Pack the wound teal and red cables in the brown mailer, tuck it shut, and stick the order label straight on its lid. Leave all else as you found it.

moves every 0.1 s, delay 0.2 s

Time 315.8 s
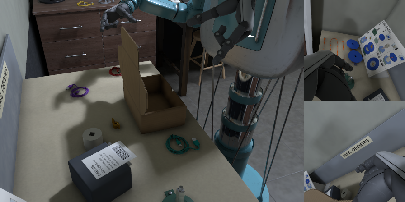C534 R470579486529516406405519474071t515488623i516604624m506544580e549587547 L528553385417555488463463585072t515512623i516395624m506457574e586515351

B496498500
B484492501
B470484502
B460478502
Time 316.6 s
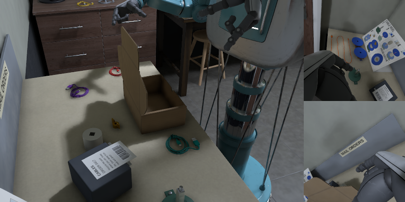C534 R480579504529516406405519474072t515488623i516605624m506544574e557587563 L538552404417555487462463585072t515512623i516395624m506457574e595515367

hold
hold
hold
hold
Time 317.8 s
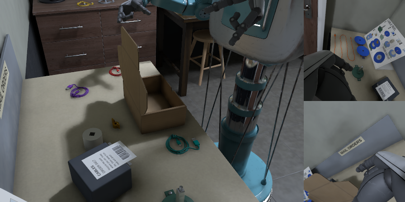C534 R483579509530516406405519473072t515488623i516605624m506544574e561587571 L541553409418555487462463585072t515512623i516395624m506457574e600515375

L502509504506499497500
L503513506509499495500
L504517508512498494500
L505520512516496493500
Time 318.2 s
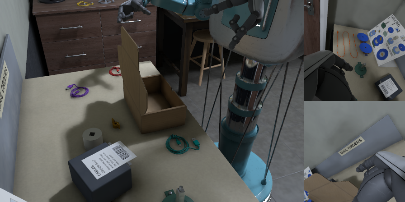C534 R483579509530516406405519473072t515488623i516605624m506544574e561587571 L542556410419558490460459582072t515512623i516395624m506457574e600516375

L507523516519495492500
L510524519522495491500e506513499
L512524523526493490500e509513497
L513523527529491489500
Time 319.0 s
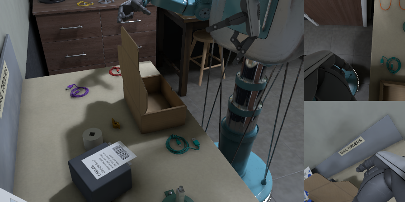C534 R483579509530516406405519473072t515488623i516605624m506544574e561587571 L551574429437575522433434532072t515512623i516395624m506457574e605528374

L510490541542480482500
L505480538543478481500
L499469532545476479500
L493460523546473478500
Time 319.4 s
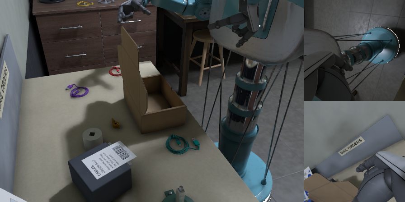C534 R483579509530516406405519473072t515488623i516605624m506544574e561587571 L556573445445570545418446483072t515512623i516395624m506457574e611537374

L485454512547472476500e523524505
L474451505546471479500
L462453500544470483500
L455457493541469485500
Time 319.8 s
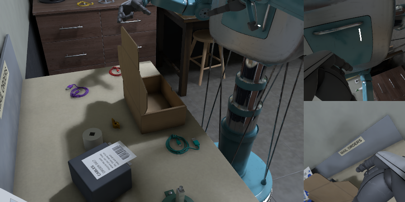C534 R483579509530516406405519473072t515488623i516605624m506544574e561587571 L552554456442548565430511429072t515512623i516395624m506457574e619546375

L453463481540468485500
L453472468540467483500
L455483456540468481500
L459495448539469479500
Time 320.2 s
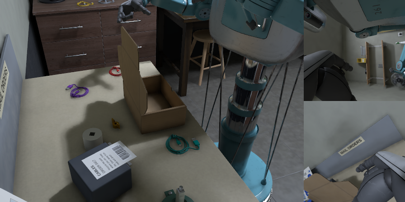C534 R483579509530516406405519473072t515488623i516605624m506544574e561587571 L535538453425530559467560427072t515512623i516395624m506457574e624555379

L465509442538469478500
L472522438537469477500
L480534438536470476500
L489545440535472476500e514517515
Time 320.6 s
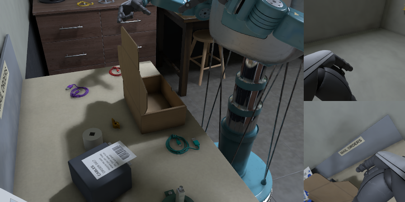C534 R483579509530516406405519473072t515488623i516605624m506544574e561587571 L516536427411530534523595477072t515512623i516395624m506457574e629563384

L498554446533473475500e514517517
L506560453531475475500e513516516
L513562460529476476500e512513515
L519562467526478476500e512512514
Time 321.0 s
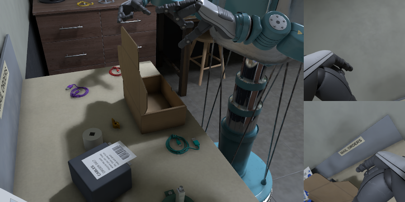C534 R483579509530516406405519473072t515488623i516605624m506544574e561587571 L512553405414546519550581531072t515512623i516395624m506457574e635569389

L521558478522481478500e507514517
L518552490517484480500e500518522
L516545499513487481500e496519525
L516541504512490482500e495517525
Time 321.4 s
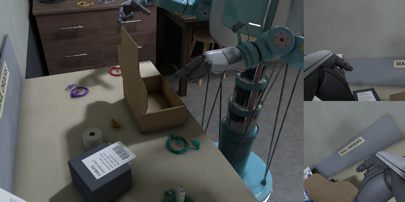C534 R483579509530516406405519473072t515488623i516605624m506544574e561587571 L521583390430569517554537575072t515512623i516395624m506457574e639574396

L517537507511492483500e496515523
L517532508510494485500e497512520
L516527509509496487500e498510517
L514523509508497489500e499508515
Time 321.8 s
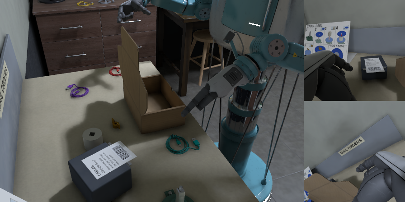C534 R483579509530516406405519473072t515488623i516605624m506544574e561587571 L529600392446582521549510587072t515512623i516395624m506457574e638582406

L511517508506498492500e499506512
L508512507504499494500e500503508
L505507504503499496500e499502504
hold
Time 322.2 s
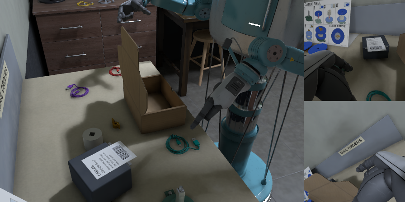C534 R483579509530516406405519473072t515488623i516605624m506544574e561587571 L534609396456586528546495589072t515512623i516395624m506457574e638585412

hold
hold
hold
R499503502502501500500t500502500i499499500 Lt500498500i499501500
R498506504505503500500t500507501i499493501 L500500500t500493501i499507501
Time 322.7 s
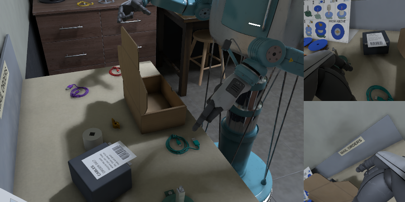C534 R483579509530516406405519473072t515488623i516605624m506544574e561587571 L536610397459586530545491589072t515512623i516395624m506457574e637586413

R496510507510505501500t500512501i500489501 Lt500488501i500511501
R495513509513507501500t500514500i500486499 Lt500487500i500514499
R495516511515509501500t500513494i500486492 Lt500487494i500514492
R495517511516509501500t500513487i500486485 Lt500487487i500514485
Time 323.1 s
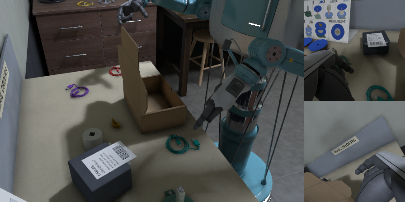C534 R482583511525526407404520480058t515497624i515596625m506544574e562586573 L536610397459586530545491589058t515503624i515404625m506457574e637586413

R494518511516509500500t501512484i501488485 Lt500488484i501512485
R493518511516510500500t500510487i501490490 Lt500490487i501510490
R494518512516510501500t501511493i501490496 Lt501489493i501510496
R494518512516509501500t501510497i501491499 Lt501489497i501509499
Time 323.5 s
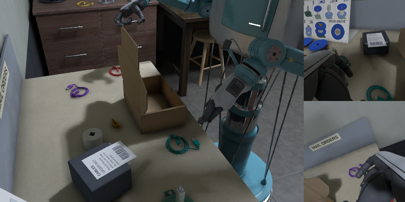C534 R479591516512547412403522498032t516514611i516578610m506544574e564585576 L536610397459586530545491589032t516487611i516422610m506457574e637586413

R494517511516509501500t502511499i501495499 Lt502489499i501505500
R494517510516509501500t501508500i501495500 Li501505500
R494518510516509501500t499499500i500496499m500500499 Lt499503500i500502499
R494518511516509500500t499494500i500498500m501500500 Lt499500499i501507497m500500498
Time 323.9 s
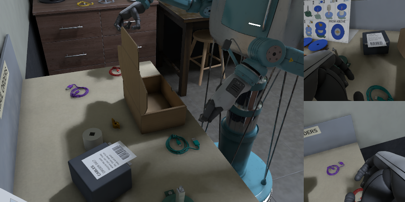C534 R476599522500566425403519516015t517526606i517568607m506544574e566585575 L536610397459586530545491589015t517474606i517431608m506457574e637586413

R494518510516509500500t500499500i500499500m500500501 Lt500501500i500502500m500499500
R494516509515509501500t501503500m500500501 Lt501497500m500500501
R495512507511507501500 Lt501499500i500500501m500500501
R497508505507504500500t500502499i500497499 Lt500493498i501507498m500500498
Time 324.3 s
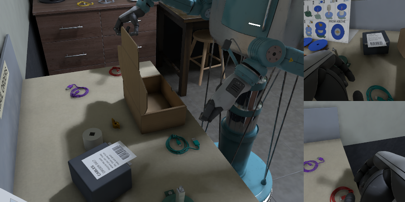C534 R473607527491581442406513533015t517524607i517566607m506543574e566586572 L536610397459586530545491589013t517474606i518436607m506456573e637586413

R499504503504502500500t500507497i501492497m500500497 Lt500499500i500499500m500500501
Rt500501500i500499500m500500499 Lt500499501m500500501
Ri500502501m500500501 Li499496501
Ri499504502m500500502
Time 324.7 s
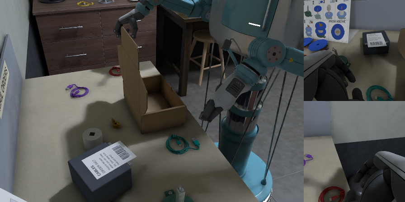C534 R472610529488586451408509539007t517530605i518561606m506543573e566588569 L536610397459586530545491589008t517470605i518438607m506457574e637586413

R500501500 L500501500
R500506500e502508491 L500506500e497510511
R500515500e503518484 L500514500e494522520
R500522499e503525482 L500522500e493530524
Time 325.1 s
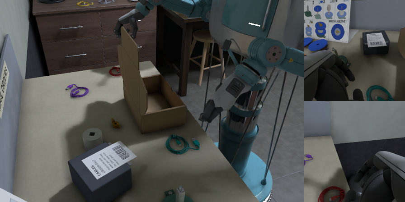C534 R472611529488586451408509539010t517529606i518565608m506543575e566588568 L536611397459586530545491589010t517471607i518435607m506457574e637586413

R499524500e503526484 L499523500e492530522
R500521500e502525485 L500521500e492529521
R500514500e501521487 L500514500e491524519
Re500511489 Le492513516
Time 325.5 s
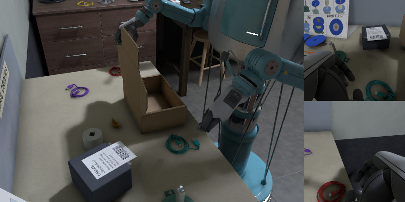C534 R472620529488586451408509539010t517529606i517565608m506543575e568597562 L536620397459586530545491589010t517471607i518435607m506457574e635596422

hold
hold
hold
hold
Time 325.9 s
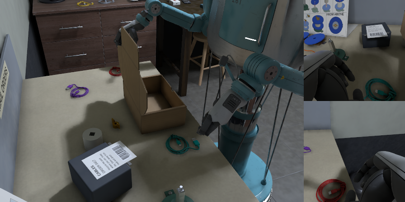C534 R472622529488586451408509539010t517529606i517565608m506543575e568602557 L536622397459586530545491589010t517471607i518435607m506457574e632603428

L495504500e499499494
L488509499e497498488
L479516497500501500500e490497485
L471522496500502501500e484495482
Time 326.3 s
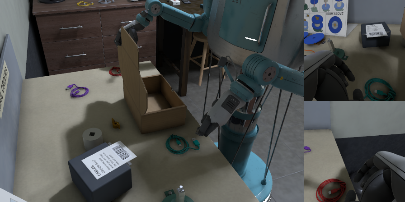C534 R472622529488586451408509539010t517529606i517565608m506543575e568602557 L534623397459586530545491589010t517471607i518435607m506457574e632602427

L467525496e478495487
L468526496500501500500e476495488
L474525498500501500500e480495488
L482523498e486496493
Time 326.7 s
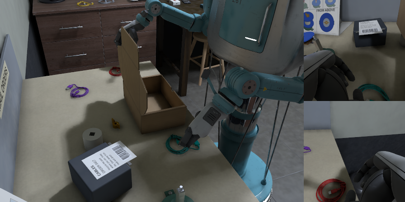C534 R472622529488586451408509539010t517529606i517565608m506543575e568602557 L522632396459586531547491588010t517471607i518435607m506457574e625601421

L491517498
L497510500
L499505500
L500502500
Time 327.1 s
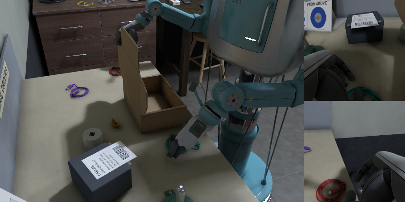C534 R472622529488586451408509539010t517529606i517565608m506543575e568602558 L516641395460586531548491587010t517471607i518435607m506457574e619599418

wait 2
L500500500500501500500
L500502500
L500505500
L500506500
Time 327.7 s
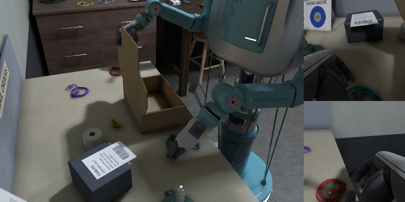C534 R472622529488586451408509539010t517529606i517565608m506543575e568602558 L516642395460586531548491587010t517471607i518435607m506457574e618599418

L500506500
L500506500
L500506500
L500500500
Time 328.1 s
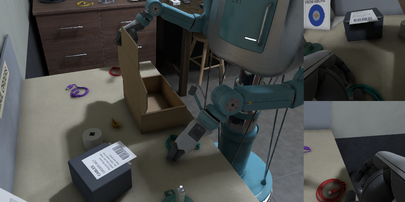C534 R472622529488586451408509539010t517529606i517565608m506543575e568602558 L516644395460586531548491587010t517471607i518435607m506457574e618599418

Li500499502
hold
Li500499501
hold
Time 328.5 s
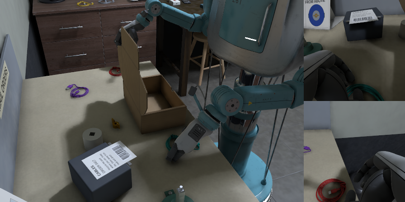C534 R472622529488586451408509539010t517529606i517565608m506543575e568602558 L516644395460586531548491587010t517471607i518435607m506457574e618599419

hold
L500501500i499499501
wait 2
Lt500495499i500505500
Lt500495500
Li501505500
Li501505500
Lt500499500i501505500
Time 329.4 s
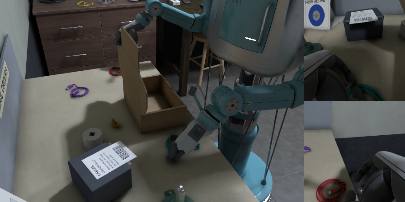C534 R472622529488586451408509539010t517529606i517565608m506543575e568602558 L516644395460586531548491587006t517468606i518438608m506457574e618599419

Lt500499500i500505500
Lt500498500i500505500
Lt500497500i500505500
Lt500496500i501505500
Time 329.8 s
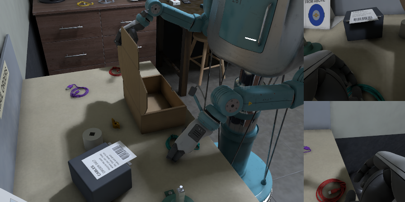C534 R472622529488586451408509539010t517529606i517565608m506543575e568602558 L516644395460586531548491587000t517465607i519444608m506457574e618599419

Li501505499
L500501500t500499499i501505498
Lt500498498i500503498
Lt501495497i501505497m500500498
Lt500493496i501506496m500500497
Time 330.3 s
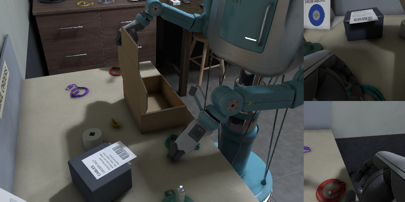C534 R472622529488586451408509539010t517529606i517565608m506543575e568602558 L516644395460586531548491587000t518464608i519447609m506457574e618599418

L500499500t500492496i501507496m500500497
L500495500t500494497i501505497m500500497
L500486500t500496498i501503498m500500497
L500474500m500500497
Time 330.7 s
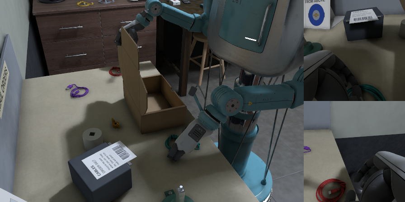C534 R472622529488586451408509539010t517529606i517565608m506543575e568602558 L516644395460586532548491587000t518464607i519448608m506456572e618599419

L499462500m500500497
L499451500i500504498m500500497
L500451500
L501460500t500496498m500499498
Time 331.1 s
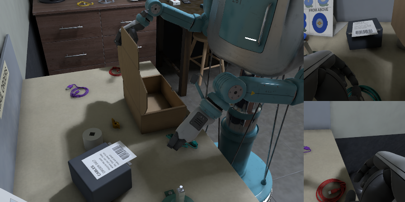C534 R472622529488586451408509539010t517529606i517565608m506543575e568602558 L516634395460586531548491587000t518464607i520448608m506456568e618599417

L500475500i501504498
L500489500t501495498m500499498
hold
Li501504497m500500498
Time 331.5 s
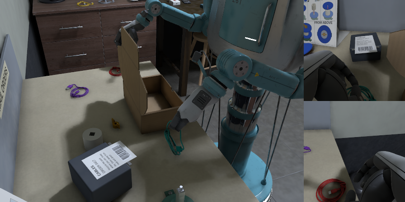C534 R472622529488586451408509539010t517529606i517565608m506543575e568602558 L516617395460586531548491587000t518463606i519449608m506456566e616597414

hold
Lt500495498
Li500505497m500500499
hold
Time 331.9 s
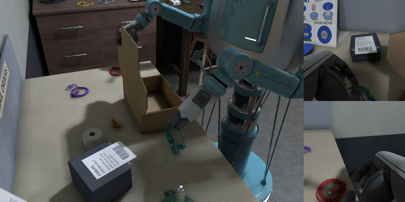C534 R472622529488586451408509539010t517529606i517565608m506543575e568602558 L516617395460586531548491587000t518463606i520449608m506455564e616597414

hold
Lt501494497
hold
hold
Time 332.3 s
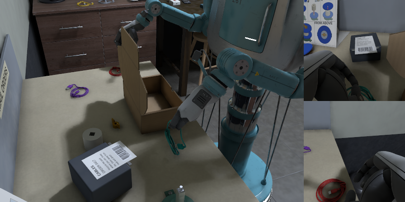C534 R472622529488586451408509539010t517529606i517565608m506543575e568602558 L516617395460586531548491587000t517463606i519449608m506455563e616597414

hold
L499493504498499499500i501506496
L498484508497498498500
L496472514495498497500e486493492
